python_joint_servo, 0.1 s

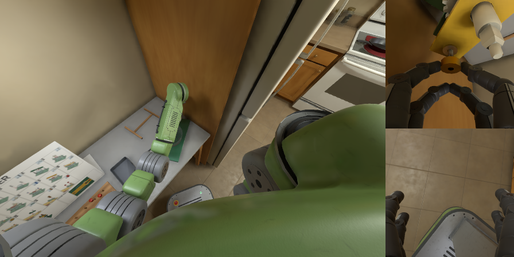R joints 0 -13 -12 19 133 26 83, -172 -261 566, -40 -25 -88, -64 76 8, 126, tips 18 -74 147, 18 74 147, -18 74 147, -18 -74 147. L joints -36 20 30 63 131 101 89, 633 -108 1063, 57 -3 -82, 6 100 0, 22, tips 18 20 146, 18 -18 146, -18 -5 146, -18 6 146. Torso joints 831. Base. Head -20 60. Camera 94 -24 1661, 47 -17 -87, -34 -94 0
right.servo_j([0.000, -0.234, -0.217, 0.335, 2.329, 0.460, 1.443])
right.gripper.move(0.126)
right.move_thumb(0.018, -0.074, 0.147)
right.move_index(0.018, 0.074, 0.147)
right.move_middle(-0.018, 0.074, 0.147)
right.move_ring(-0.018, -0.074, 0.147)
left.servo_j([-0.628, 0.354, 0.525, 1.107, 2.282, 1.757, 1.549])
left.gripper.move(0.022)
left.move_thumb(0.018, 0.020, 0.146)
left.move_index(0.018, -0.018, 0.146)
left.move_middle(-0.018, -0.005, 0.146)
left.move_ring(-0.018, 0.006, 0.146)
torso.move(0.831)
base.move(0.000, 0.000, 0.000)
head.move(-0.348, 1.048)

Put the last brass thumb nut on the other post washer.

left.servo_j([-0.630, 0.356, 0.515, 1.103, 2.288, 1.742, 1.560])
left.gripper.move(0.008)
left.move_thumb(0.018, 0.009, 0.143)
left.move_index(0.018, -0.002, 0.141)
left.move_middle(-0.018, 0.010, 0.139)
left.move_ring(-0.018, -0.010, 0.138)
